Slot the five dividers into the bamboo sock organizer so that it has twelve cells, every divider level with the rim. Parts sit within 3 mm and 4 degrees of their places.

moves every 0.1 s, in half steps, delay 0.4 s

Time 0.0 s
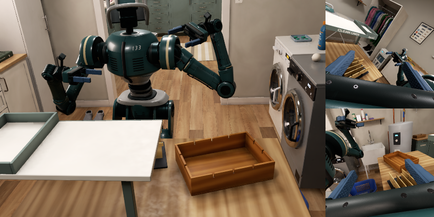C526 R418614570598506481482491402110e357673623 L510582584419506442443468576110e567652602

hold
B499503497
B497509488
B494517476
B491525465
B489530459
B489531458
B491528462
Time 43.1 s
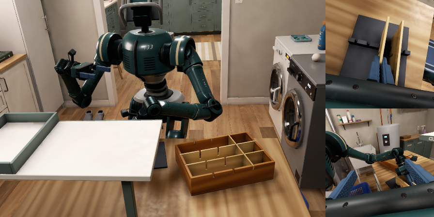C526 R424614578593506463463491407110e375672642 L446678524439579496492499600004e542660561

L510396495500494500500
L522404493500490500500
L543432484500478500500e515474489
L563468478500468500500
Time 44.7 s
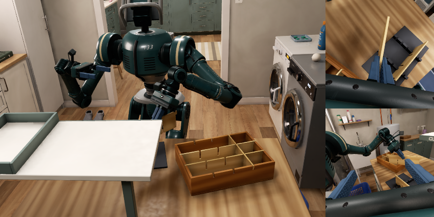C526 R424614578593506463463491407110e375673642 L482649512453579460435499576004e565646564

L577504478500462500500
L577504478500464498500
L577502478500464498500e523486523
L577502478500462500500
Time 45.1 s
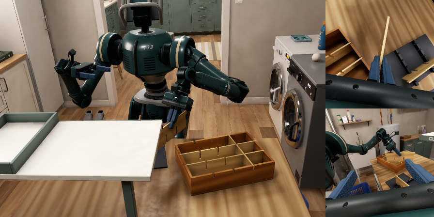C526 R424614578593506463463491407110e374673642 L498650507466579449416499555004e574642570

L577504478500462500500
L577504480500462498500
L579504480500462498500
L577504480500462500500
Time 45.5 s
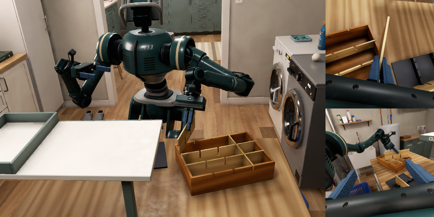C526 R424614578593506463463491407110e374673642 L515651503481579442405500531004e580638576

L575508480500462500500
L571514482500466500500
L551526487500476500500
L528536494500486500500
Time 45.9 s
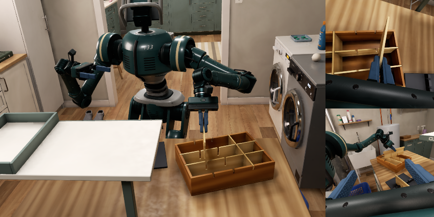C526 R424614578593506463463491407110e375673642 L531652499498579439400500503004e583636580

L510526497
hold
hold
hold
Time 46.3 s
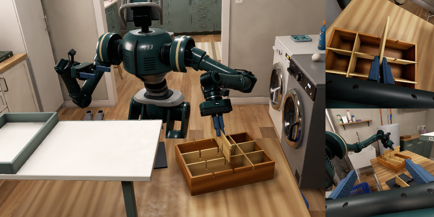C526 R424614578593506463463491407110e375673642 L545655495512579440402500480004e584637582

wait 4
L500504500504498500500
L500508498506498500500
L502514498506498502500
L502520500
